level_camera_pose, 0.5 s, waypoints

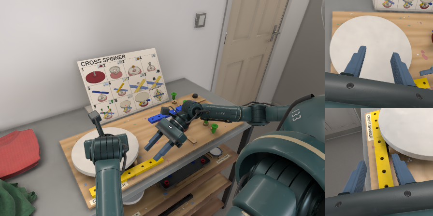R -19 515 510, -66 57 -48, -59 0 81, 48. L -163 446 481, -25 59 77, 95 0 31, 47. Base. Camera 588, 2 54 84, 100 -3 0
R495629378434557452441500581048 L459612370475559577595500531047 B500500500

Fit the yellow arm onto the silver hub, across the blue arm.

R489640374433557452442500582048
